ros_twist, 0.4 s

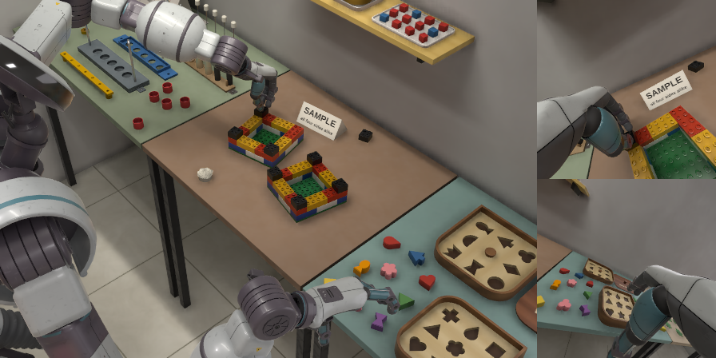R 595 -498 188, 38 -4 -93, 92 -11 38, 119, tips 21 -14 152, 30 130 154, 6 130 154. L 825 339 84, 1 -1 -100, -89 -45 -1, 6, tips 20 -46 152, 30 -72 154, 6 -73 154. Base. Camera 95 -1106 1281, 34 65 -68, 89 -46 -1

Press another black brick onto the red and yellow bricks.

right_twist: {linear: {x: 0.000, y: 0.000, z: 0.000}, angular: {x: 0.00, y: 0.00, z: 0.00}}
right_gripper: {position: 0.119}
right_thumb: {thumb_x: 0.000, thumb_y: 0.000, thumb_z: 0.000}
right_index: {index_x: 0.000, index_y: 0.000, index_z: 0.000}
right_middle: {middle_x: 0.000, middle_y: 0.000, middle_z: 0.000}
left_twist: {linear: {x: -0.002, y: -0.002, z: -0.002}, angular: {x: 0.08, y: -0.15, z: 0.02}}
left_gripper: {position: 0.010}
left_thumb: {thumb_x: 0.002, thumb_y: 0.003, thumb_z: 0.002}
left_index: {index_x: 0.000, index_y: 0.000, index_z: 0.000}
left_middle: {middle_x: 0.000, middle_y: 0.000, middle_z: 0.000}
cmd_vel: {linear: {x: 0.000, y: 0.000}, angular: {z: 0.000}}
